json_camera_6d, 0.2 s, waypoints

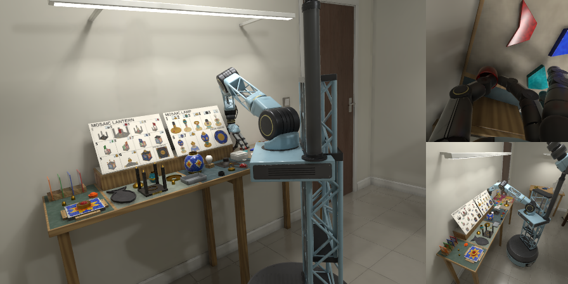R 148 38 2092, 8 99 15, 80 2 -60, 0, tips 0 -12 175, 30 109 169, 0 9 177, -30 109 169. Base. Camera 502, -9 -98 -20
{"arm": {"position": [0.148, 0.038, 2.092], "rotation": [0.593, -0.167, 0.787, 0.801, 0.023, -0.599], "gripper": 0.000, "thumb": [0.000, -0.012, 0.175], "index": [0.030, 0.109, 0.169], "middle": [0.000, 0.009, 0.177], "ring": [-0.030, 0.109, 0.169]}, "base": [0.000, 0.000, 0.000]}

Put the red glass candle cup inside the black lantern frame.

{"arm": {"position": [0.151, 0.027, 2.087], "rotation": [0.593, -0.167, 0.787, 0.801, 0.023, -0.599], "gripper": 0.000, "thumb": [0.000, -0.001, 0.171], "index": [0.030, 0.103, 0.172], "middle": [0.000, -0.007, 0.170], "ring": [-0.030, 0.103, 0.172]}, "base": [0.000, 0.000, 0.000]}
